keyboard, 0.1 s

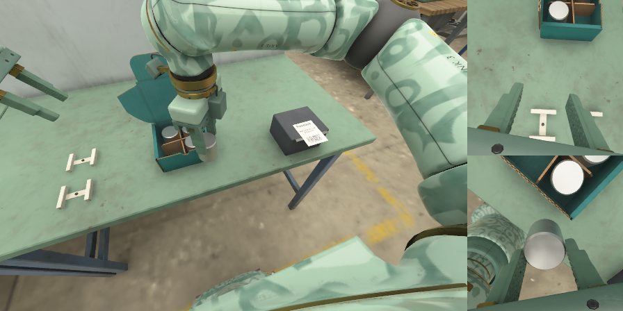R -59 282 248, 1 100 -1, 29 1 96, 48. L -384 238 306, 47 87 16, 18 8 -98, 52. Base. Head -20 54. Camera 422, 0 81 59, 100 0 0

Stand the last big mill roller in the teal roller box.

R> a17 r2 w3 e2 x10
